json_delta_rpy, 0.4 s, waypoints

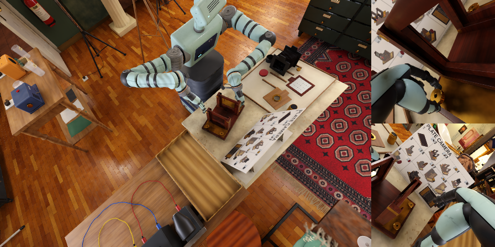R 458 -342 254, 0 0 -100, 99 17 0, 81, tips 13 -10 103, 18 89 104, 3 90 105. L 537 -85 44, 0 0 -100, -97 24 0, 5, tips 2 -29 105, 22 -54 105, 6 -38 58. Base. Camera 867 -563 1037, -43 12 -89, 63 75 -20

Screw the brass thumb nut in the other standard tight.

{"right": {"position": {"x": 0.3, "y": 0.4, "z": 0.0}}, "left": {"position": {"x": 0.6, "y": 0.7, "z": -0.2}, "grip": 0.07, "thumb": {"thumb_x": -5.5, "thumb_y": 1.4, "thumb_z": -0.2}, "index": {"index_x": 5.2, "index_y": -1.3, "index_z": 0.1}, "middle": {"middle_x": 0.0, "middle_y": -0.1, "middle_z": -0.2}}, "base": {"forward": 0.0, "left": 0.2, "turn_left": 0.0}}
